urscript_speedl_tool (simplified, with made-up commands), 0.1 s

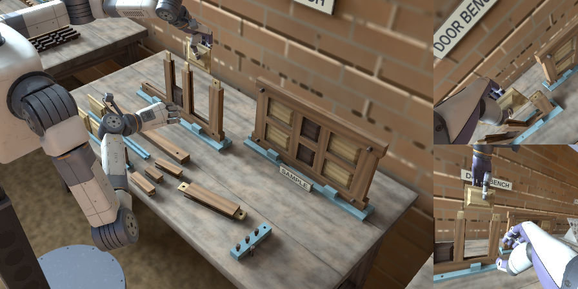R -156 880 1146, 36 66 66, 83 -55 9, 37, tips 15 21 124, 21 72 125, 4 74 125, -13 73 122, -27 75 109. L -47 748 1306, 0 100 0, -80 0 -60, 12, tips 15 -34 124, 21 -61 125, 4 -60 125, -13 -58 121, -27 -58 109. Base. Camera 1098, 0 66 75, 100 -1 0

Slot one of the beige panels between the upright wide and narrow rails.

right: speedl(in_tool([-0.055, -0.064, 0.036, 0.55, -0.31, -0.32]), a=5)
right: rq_move(168)
right: set_thumb([0.000, -0.066, 0.012])
right: set_index([0.000, 0.027, 0.003])
right: set_middle([0.000, 0.000, 0.000])
right: set_ring([0.000, 0.000, 0.000])
right: set_little([0.000, 0.000, 0.000])
left: speedl(in_tool([0.001, -0.016, 0.005, 0.00, 0.00, 0.00]), a=5)
left: rq_move(255)
left: set_thumb([0.000, 0.000, 0.000])
left: set_index([0.000, 0.000, 0.000])
left: set_middle([0.000, 0.000, 0.000])
left: set_ring([0.000, 0.000, 0.000])
left: set_little([0.000, 0.000, 0.000])
set_base([0.000, 0.000, 0.00])
